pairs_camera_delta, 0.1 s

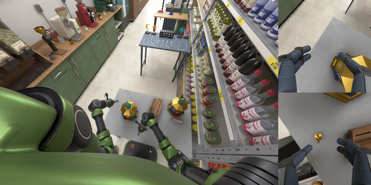R 25 350 883, -3 49 87, 55 -72 43, 62, tips 0 -40 145, 12 39 147, -12 39 147. L -263 90 890, -9 3 100, 98 -18 9, 69, tips 0 44 145, 12 -43 147, -12 -43 146. Base. Camera 1006, 0 -54 -84

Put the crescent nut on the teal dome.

R: position x=-17 y=+14 z=+8 rotation rx=-3.5 ry=+7.1 rz=+9.0 grip=+1 thumb thumb_x=+0 thumb_y=+1 thumb_z=+0 index index_x=+0 index_y=+0 index_z=+0 middle middle_x=+0 middle_y=+0 middle_z=+0 | L: position x=+0 y=+0 z=+0 grip=+1 index index_x=+0 index_y=-1 index_z=+0 middle middle_x=+0 middle_y=+0 middle_z=+0 | base forward=+0 left=+0 turn_left=+0.0
